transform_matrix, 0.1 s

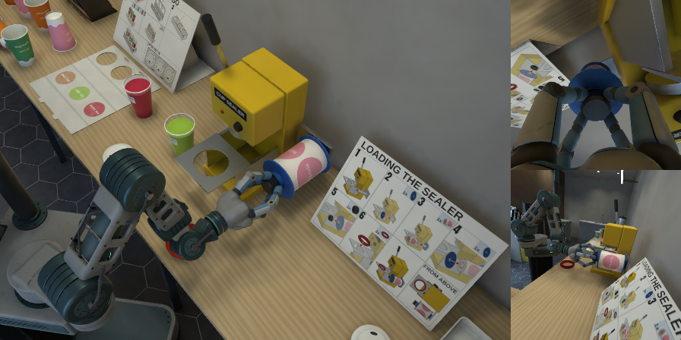R 569 294 170, 66 75 0, -25 22 94, 44, tips 0 -32 156, 32 0 157, 0 31 157, -31 0 157. Base. Camera 624 -417 1150, -8 61 -79, 99 14 1
matrix: -0.709 -0.254 0.657 0.569 0.621 0.215 0.753 0.294 -0.333 0.943 0.005 0.170; gripper: 0.044; thumb: 0.000 -0.032 0.156; index: 0.032 0.000 0.157; middle: 0.000 0.031 0.157; ring: -0.031 0.000 0.157
base: 0.000 0.000 0.000

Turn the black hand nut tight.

matrix: -0.749 0.081 0.658 0.568 0.654 -0.067 0.753 0.293 0.105 0.994 -0.003 0.170; gripper: 0.029; thumb: 0.000 -0.019 0.152; index: 0.012 0.000 0.149; middle: 0.000 0.012 0.149; ring: -0.012 0.000 0.149
